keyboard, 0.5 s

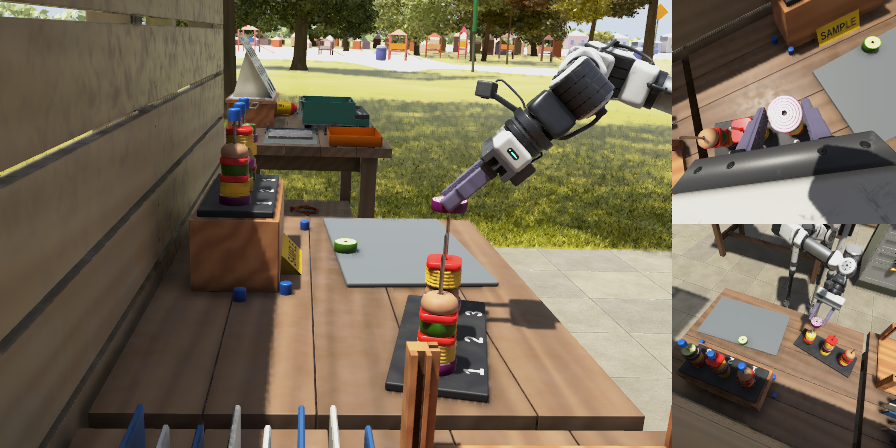R 172 217 974, -69 71 13, 19 0 98, 47. Base. Camera 403, 1 26 97, 100 -3 0

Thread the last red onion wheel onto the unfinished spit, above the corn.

> d1 f18 w1 x5
